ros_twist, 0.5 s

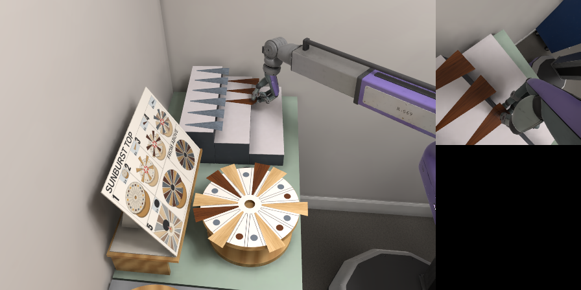R 655 -452 125, 69 19 -70, -70 -8 -71, 1, tips 15 38 122, 24 56 122, 6 53 123, -8 31 78, -18 32 70. Base. Camera 602 826 1109, 12 -71 -69, -99 -13 -4

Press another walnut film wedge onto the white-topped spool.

twist: {linear: {x: 0.043, y: 0.002, z: 0.100}, angular: {x: 0.00, y: 0.00, z: 0.00}}
gripper: {position: 0.000}
thumb: {thumb_x: 0.001, thumb_y: 0.014, thumb_z: -0.005}
index: {index_x: 0.000, index_y: -0.008, index_z: -0.002}
middle: {middle_x: 0.000, middle_y: -0.009, middle_z: -0.003}
ring: {ring_x: 0.000, ring_y: 0.000, ring_z: 0.000}
little: {little_x: 0.001, little_y: -0.002, little_z: -0.002}
cmd_vel: {linear: {x: 0.000, y: 0.000}, angular: {z: 0.000}}
